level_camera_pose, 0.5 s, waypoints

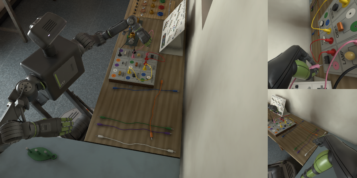R -321 868 437, -6 87 49, 99 -1 14, 96, tips 15 -12 123, 21 106 124, 4 106 125, -13 107 122, -28 104 102. L 137 1111 1210, 54 83 14, -32 6 94, 2, tips 17 -34 125, 16 -58 126, 7 -45 64, -10 -43 56, -22 -42 51. Base. Camera 1247, 2 81 59, 100 -2 0
R420717359494587549599499514096t500500500i500500500m500500500r500500500l500500500 L534778553554583514468506594002t500500500i500500500m500500500r500500500l500500500 B500500500

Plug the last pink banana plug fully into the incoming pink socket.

L532788554572570498495507600000t500491498i501508497r500500501
